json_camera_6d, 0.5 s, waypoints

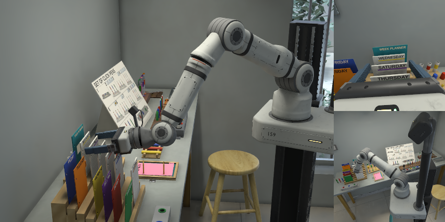R -227 100 1401, -98 13 17, 12 -32 94, 110. Base. Camera 1531, 0 -95 -32
{"arm": {"position": [-0.227, 0.100, 1.401], "rotation": [-0.178, -0.939, -0.293, 0.118, -0.316, 0.941], "gripper": 0.110}, "base": [0.000, 0.000, 0.000]}

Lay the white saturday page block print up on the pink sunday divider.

{"arm": {"position": [-0.228, 0.101, 1.401], "rotation": [-0.178, -0.939, -0.293, 0.117, -0.316, 0.942], "gripper": 0.094}, "base": [0.000, 0.000, 0.000]}
